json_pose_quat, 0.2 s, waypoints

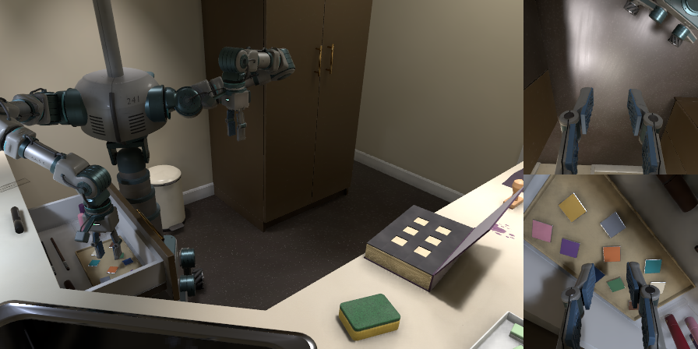R 503 5 70, -1 0 -100, -22 -97 0, 36. L 283 379 307, 0 0 -100, -88 -48 -1, 39. Base. Camera 1404 284 743, -88 14 -46, 15 99 0
{"right": {"position": [0.503, 0.005, 0.070], "rotation": [0.001, 0.994, -0.113, -0.007], "gripper": 0.036}, "left": {"position": [0.283, 0.379, 0.307], "rotation": [0.003, -0.861, 0.508, -0.001], "gripper": 0.039}, "base": [0.000, 0.000, 0.000]}

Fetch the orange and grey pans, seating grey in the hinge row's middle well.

{"right": {"position": [0.503, 0.006, 0.052], "rotation": [-0.002, 0.994, -0.113, -0.003]}, "left": {"position": [0.267, 0.367, 0.278], "rotation": [0.001, -0.829, 0.560, 0.003], "gripper": 0.036}}
